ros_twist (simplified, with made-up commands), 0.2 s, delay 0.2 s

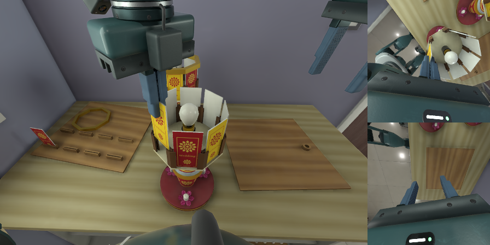R 382 -211 372, 0 0 -100, 93 37 0, 56. L 310 74 336, 0 0 -100, 74 -67 0, 1. Base. Head 6 41. Camera 113 9 483, 75 8 -66, 11 -99 0

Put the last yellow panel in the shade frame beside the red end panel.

right_twist: {linear: {x: 0.000, y: 0.000, z: 0.000}, angular: {x: 0.00, y: 0.00, z: 0.00}}
right_gripper: {position: 0.056}
left_twist: {linear: {x: 0.002, y: 0.000, z: -0.092}, angular: {x: 0.00, y: 0.00, z: 0.00}}
left_gripper: {position: 0.000}
cmd_vel: {linear: {x: 0.000, y: 0.000}, angular: {z: 0.00}}
head: {pan: 0.00, tilt: 0.00}
